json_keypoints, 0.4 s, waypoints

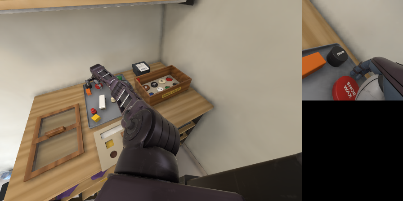R 531 -623 26, 5 -5 -100, 77 -63 7, 67, tips 13 -1 104, 20 79 106, 5 79 105, -9 34 55, -18 33 50. Base. Head -83 49. Camera 60 -81 526, 8 -65 -75, -99 -12 0
{"arm": {"points": [524.7, -617.2, 145.3, 497.0, -595.3, 22.6, 564.6, -650.1, 28.6], "thumb": [12.6, -0.8, 104.5], "index": [20.1, 79.1, 105.7], "middle": [5.1, 79.0, 105.3], "ring": [-8.6, 33.6, 55.4], "little": [-17.8, 33.2, 49.5]}, "base": [0.0, 0.0, 0.000], "head": [-1.448, 0.849]}

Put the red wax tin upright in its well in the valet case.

{"arm": {"points": [524.6, -616.3, 142.9, 500.4, -597.3, 20.5, 561.2, -646.7, 26.0], "thumb": [12.6, 4.2, 104.5], "index": [20.2, 75.1, 105.7], "middle": [5.1, 74.0, 105.3], "ring": [-8.6, 33.6, 55.3], "little": [-17.6, 33.3, 49.6]}, "base": [0.1, 0.1, 0.000]}
